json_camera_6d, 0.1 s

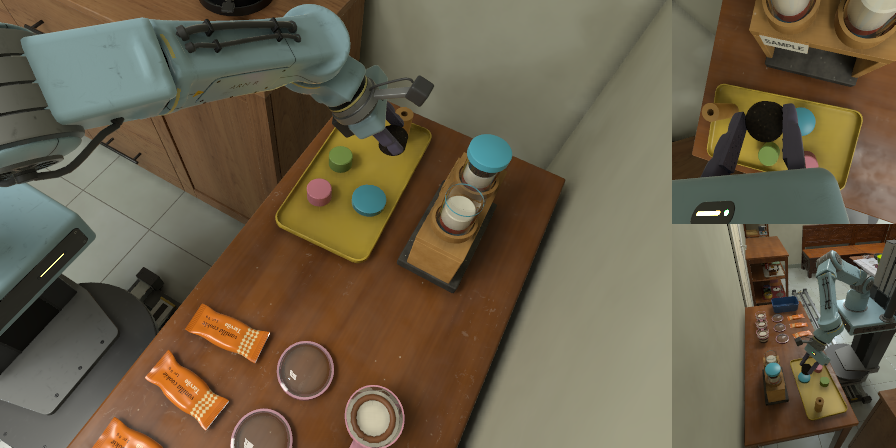R 86 -117 667, 61 46 64, -10 85 -52, 40. Camera 661, 3 -50 -87
{"arm": {"position": [0.086, -0.117, 0.667], "rotation": [0.786, -0.250, -0.565, -0.100, 0.851, -0.516], "gripper": 0.040}}

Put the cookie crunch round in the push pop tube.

{"arm": {"position": [0.100, -0.099, 0.622], "rotation": [0.785, -0.239, -0.571, -0.117, 0.849, -0.516], "gripper": 0.035}}
